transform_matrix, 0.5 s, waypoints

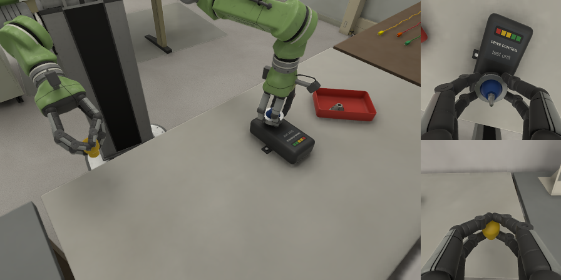R 555 -129 941, 79 16 -59, 19 -98 0, 0, tips 20 -2 144, 18 7 146, -18 14 146, -18 -14 146. L 597 331 856, 0 0 -100, 44 -90 0, 33, tips 19 25 145, 18 -25 145, -18 -29 146, -18 30 146. Base. Camera 1012 -98 1354, -61 33 -72, 49 87 -1
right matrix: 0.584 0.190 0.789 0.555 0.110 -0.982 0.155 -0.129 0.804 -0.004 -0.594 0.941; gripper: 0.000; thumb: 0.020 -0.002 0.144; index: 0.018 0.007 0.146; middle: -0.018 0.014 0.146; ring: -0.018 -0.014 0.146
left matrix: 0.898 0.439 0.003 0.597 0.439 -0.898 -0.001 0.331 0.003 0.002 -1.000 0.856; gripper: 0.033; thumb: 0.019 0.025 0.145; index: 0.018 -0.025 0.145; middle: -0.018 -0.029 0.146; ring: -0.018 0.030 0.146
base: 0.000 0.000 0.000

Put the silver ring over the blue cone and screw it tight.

right matrix: 0.583 0.190 0.790 0.556 0.110 -0.982 0.155 -0.129 0.805 -0.004 -0.593 0.942; thumb: 0.019 0.016 0.133; index: 0.018 -0.027 0.124; middle: -0.018 -0.019 0.127; ring: -0.018 0.021 0.126
left matrix: 0.733 -0.680 0.008 0.594 -0.680 -0.733 -0.002 0.331 0.007 -0.004 -1.000 0.853; gripper: 0.018; thumb: 0.017 -0.001 0.134; index: 0.020 0.012 0.127; middle: -0.016 0.014 0.125; ring: -0.016 -0.015 0.124
